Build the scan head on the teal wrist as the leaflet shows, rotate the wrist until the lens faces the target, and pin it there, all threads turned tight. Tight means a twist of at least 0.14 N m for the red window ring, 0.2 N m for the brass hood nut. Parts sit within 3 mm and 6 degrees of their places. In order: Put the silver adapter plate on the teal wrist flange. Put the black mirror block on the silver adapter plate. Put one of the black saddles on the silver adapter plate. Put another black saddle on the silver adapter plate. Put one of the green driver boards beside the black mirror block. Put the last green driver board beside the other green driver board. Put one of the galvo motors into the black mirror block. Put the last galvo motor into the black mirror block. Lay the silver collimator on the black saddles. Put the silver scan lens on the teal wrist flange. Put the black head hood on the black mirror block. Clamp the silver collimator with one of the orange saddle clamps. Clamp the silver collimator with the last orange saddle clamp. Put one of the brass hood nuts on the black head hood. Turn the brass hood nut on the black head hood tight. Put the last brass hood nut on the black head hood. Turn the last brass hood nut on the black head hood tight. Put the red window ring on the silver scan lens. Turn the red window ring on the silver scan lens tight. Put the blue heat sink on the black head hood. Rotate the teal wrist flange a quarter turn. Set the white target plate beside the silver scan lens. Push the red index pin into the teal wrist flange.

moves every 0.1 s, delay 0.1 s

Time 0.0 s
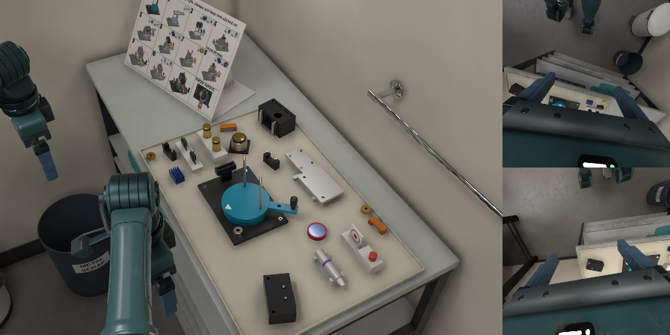C546 R460700372500600500444500583110e465656297 L400692436501600500444500583110e340650479

hold
B502501497
B506502488
B512505475
B518507463
B524509453
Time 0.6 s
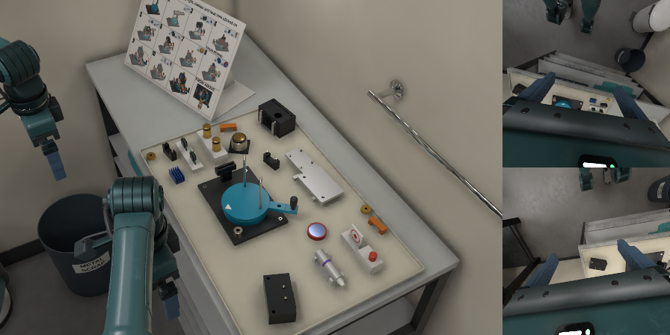C546 R464700369500600500450500587110e464656294 L408692437501600500450500586110e351650484

B528510444
B532511436
B535512430
B537513426
B538513424
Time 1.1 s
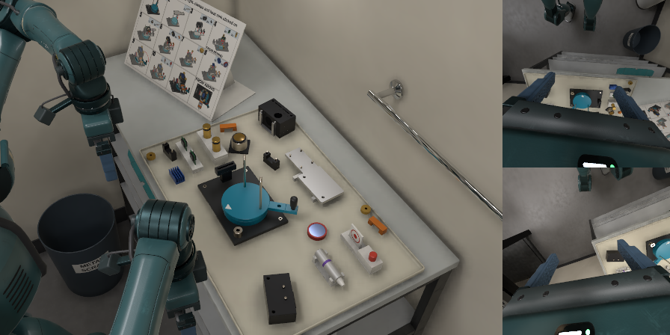C546 R475700356500600500473500596110e457656284 L438692437501600500473500596110e394650497

B538513424
B536512426
B534512431
B531511437
B527510445
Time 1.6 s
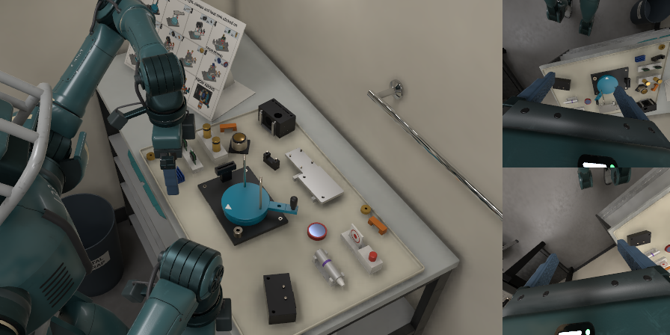C546 R484700340500600500500500600110e446656276 L470692428501600500500500600110e444650497

B523508454
B517507465
B511504477
B505502489
hold
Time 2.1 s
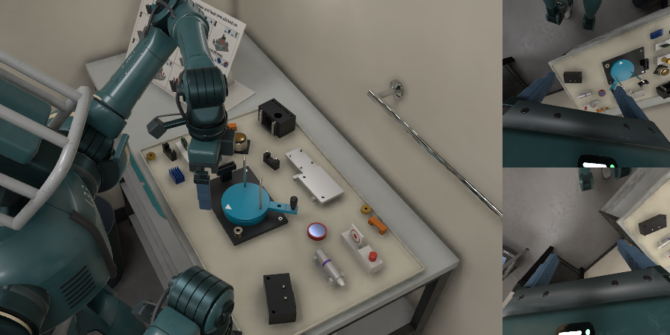C546 R486700332499600500512500599110e441656273 L483692421501600500511500599110e465650493

hold
hold
hold
L503503504500496500460
L506507509500490500460
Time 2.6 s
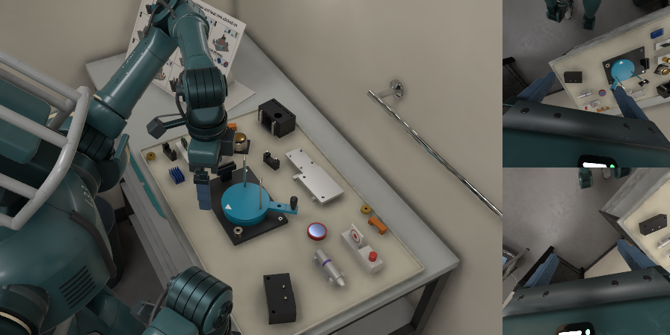C546 R486700332500600500511500599110e441656273 L483692422501600500509500600109e464651494

L510513517500480500460
L513517523500471500500
L515519526500465500500e489511517
L516520526501462500500e489510515
L516519526501460500500e490512514
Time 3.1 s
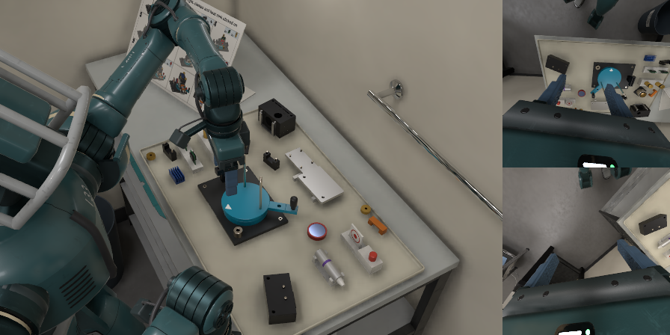C546 R486700333500600500511500599110e441656273 L490702434501600500455500589069e460657502

L516519525501458500500e492513513
L515518524500458500500e492511511
L514518524500458500500e491510511
L514517523501457499500
L514516522501457499500
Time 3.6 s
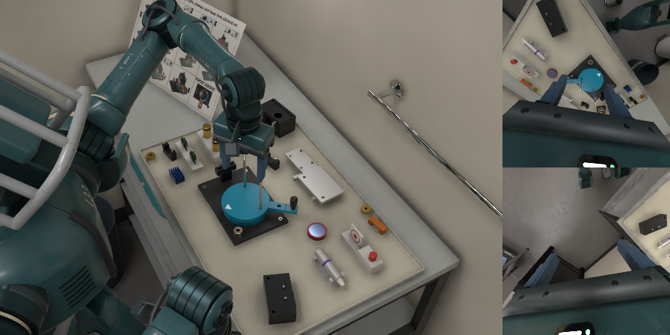C546 R486700333500600500511500599110e441656273 L498712447500600500404500529069e455663508

L513516522501457500500
L513516522500457500500
L513516521500457500500
L513516521501456500500
L513516521501456500500
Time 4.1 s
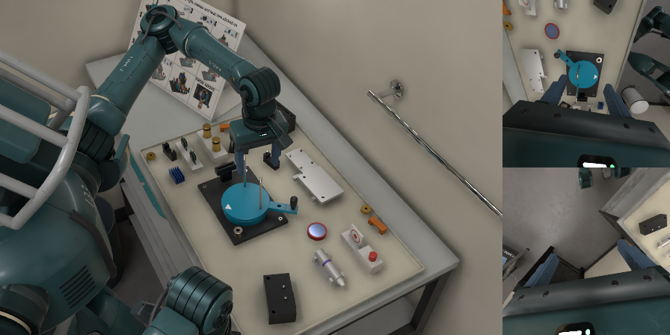C546 R486700333500600500512500599110e441656273 L506721459499600500414500449069e453670512

L513516521501456499500e498514505
L513516521501456499500e498515505
L513516521500456500500e498511504
L513515521500456500500e498507503
L513516521501457500500e499510503
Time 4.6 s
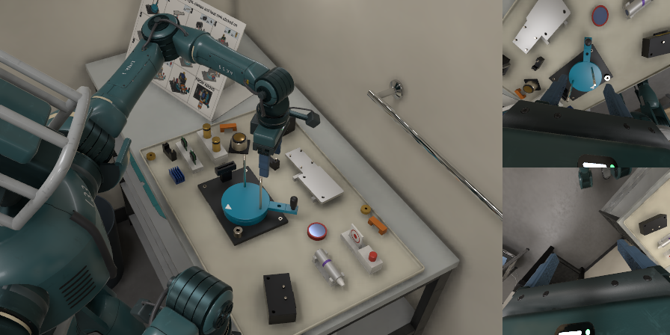C546 R486700333500600500511500599110e441656273 L513729471499600500481499402069e452676514

L513516521501457500500
L513516521501456499500
L513516521501456499500
L513516522501457500500
L514517522500457500500
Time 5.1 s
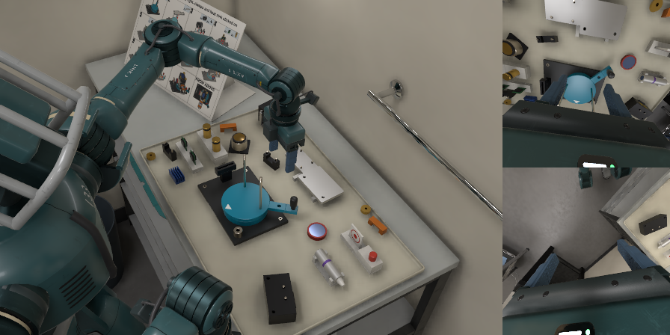C546 R486700333500600500512500599110e441656273 L520738483499600500560500420069e453680514

L514518522500457499500
L514518523501458500500
L514518524501458500500
L515519524501458500500
L515520525501459500500
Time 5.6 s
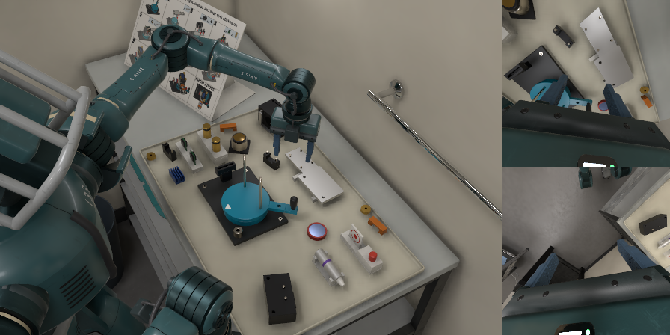C546 R486700333500600500512500599110e441656273 L528748495499600500599501488069e457682513

L516522525501461499500
L515523524501464499500
L512521520500470500500
L510518516500477500500
L506515510501486499500
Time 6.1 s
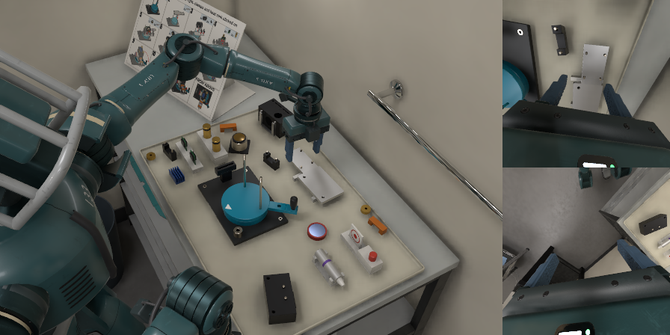C546 R486700333500600500512500599110e441656273 L536760507499600499588501548069e464686509

L503511505501494499500
L501506502
hold
L500500500500500500500
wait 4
L501503499
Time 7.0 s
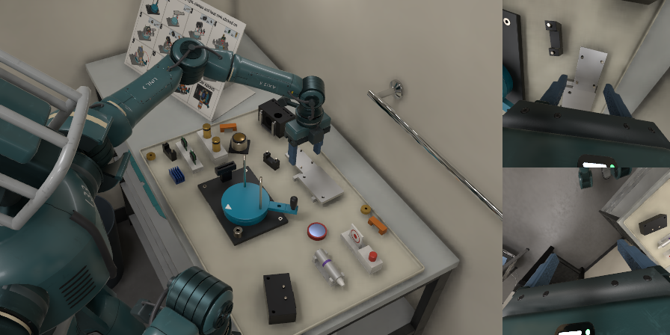C546 R486700333500600500512500599110e441656273 L537763508500600500585500553069e465687508

L502506498
L502511498500500499500
L502515498
L501515498
L501512499
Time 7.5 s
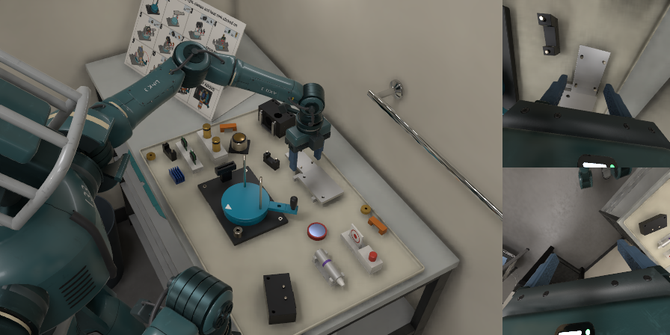C546 R486700333500600500512500599110e441656273 L538769507501600500585499553069e466689507

L500508500
L500505501
hold
hold
L500500500500500500460
L500500500500500500460
L500500500500500500460
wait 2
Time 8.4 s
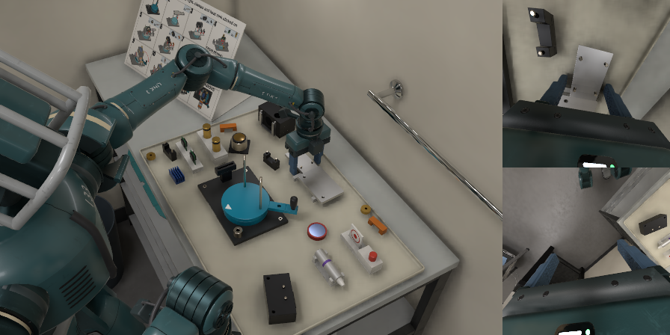C546 R486700333500600500512500599110e441656273 L538772508501600500585499553069e467690507

hold
L500500500500500500460
L500500500500500500460
L500500500500500500490
L500500500500500500490
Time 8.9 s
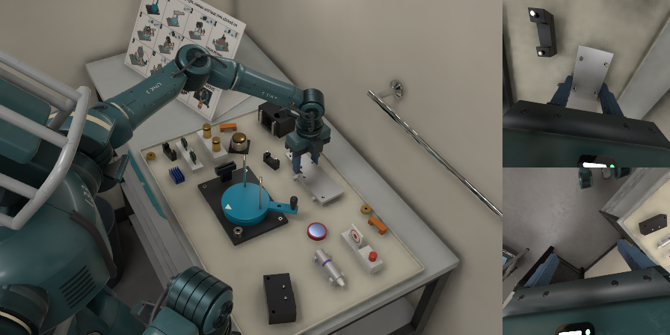C546 R486700333500600500512500599110e441656273 L538772508501600500585499553049e467690507

L500500500500500500490
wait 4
L500494500
L500487500
L500476499
L499467498500502500500
L498458496500510500500
L497452494500520500500
